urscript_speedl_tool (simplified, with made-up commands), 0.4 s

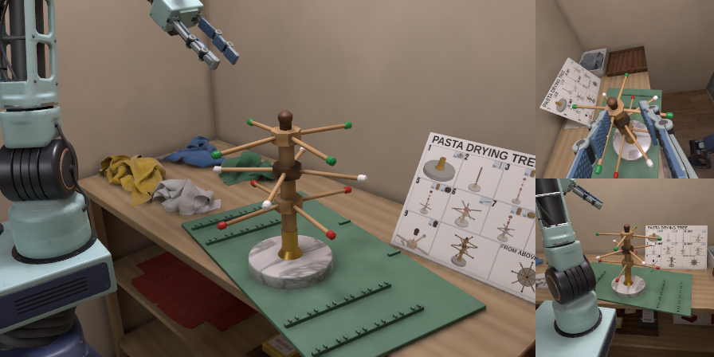R -110 194 1167, 63 60 -49, -62 0 -78, 49. Base. Camera 700, -2 38 93, 100 5 0

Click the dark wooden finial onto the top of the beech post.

speedl(in_tool([0.002, 0.004, -0.008, -0.01, -0.01, -0.01]), a=5)
rq_move(164)
set_base([0.000, 0.000, 0.000])
